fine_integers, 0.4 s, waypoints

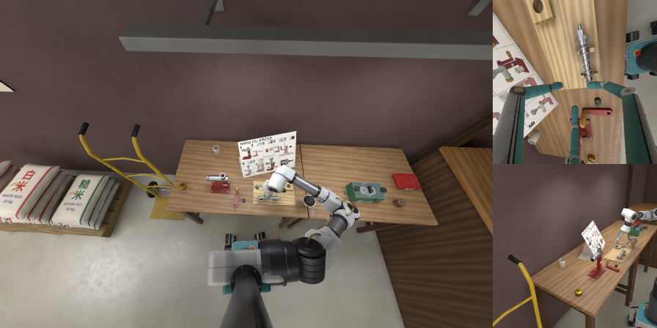R 413 -133 141, 25 12 -96, -68 73 -9, 58, tips 0 -35 200, 31 18 199, -31 18 200. Base. Camera 44 -11 1166, 48 -2 -87, -4 -100 0
41272,-13251,14127,-10668,26570,271,5789,0,-3524,19959,3079,1752,19937,-3061,1772,19978,0,0,0

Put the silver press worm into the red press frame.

37527,-17150,10606,-6279,26977,-1570,5841,0,-3534,19983,3129,1796,19983,-3086,1795,19984,-5,2,0
